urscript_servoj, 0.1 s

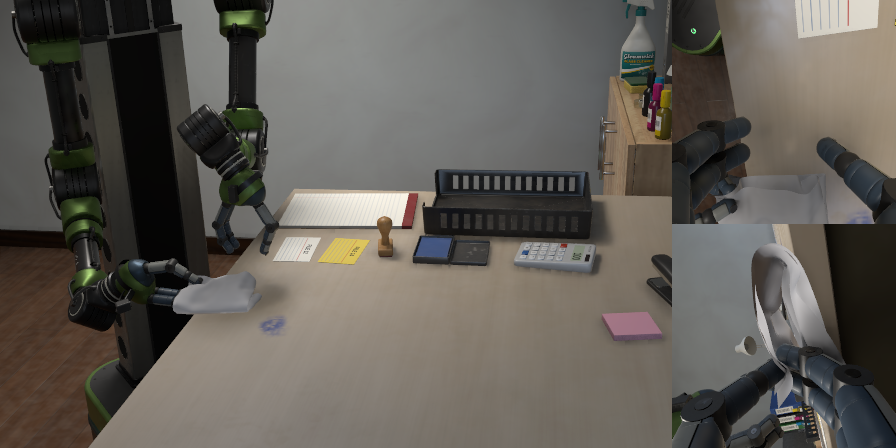R joints 16 -7 76 -40 79 -119, 530 -153 25, 71 71 0, -10 10 -99, 0, tips 0 -7 146, 12 3 147, -12 4 147. L joints -37 20 100 -39 -103 -122, 521 -32 69, 0 0 -100, 81 58 0, 51, tips 0 35 145, 12 -34 146, -12 -34 147. Torso joints 502. Camera 1964 -700 714, -80 48 -36, 53 84 -6
servoj([0.2810, -0.1245, 1.3201, -0.6916, 1.3840, -2.0809]) # right
rq_move(255) # right
set_thumb([0.000, -0.007, 0.146]) # right
set_index([0.012, 0.003, 0.147]) # right
set_middle([-0.012, 0.004, 0.147]) # right
servoj([-0.6538, 0.3553, 1.7369, -0.6791, -1.7912, -2.1251]) # left
rq_move(151) # left
set_thumb([0.000, 0.035, 0.145]) # left
set_index([0.012, -0.034, 0.146]) # left
set_middle([-0.012, -0.034, 0.147]) # left
set_torso([0.502])

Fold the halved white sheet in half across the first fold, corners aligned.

servoj([0.2773, -0.1340, 1.3393, -0.6782, 1.3563, -2.0533]) # right
set_thumb([0.000, 0.010, 0.137]) # right
set_index([0.012, -0.011, 0.140]) # right
set_middle([-0.012, -0.010, 0.140]) # right
rq_move(152) # left
set_thumb([0.000, 0.034, 0.146]) # left
set_index([0.012, -0.034, 0.147]) # left
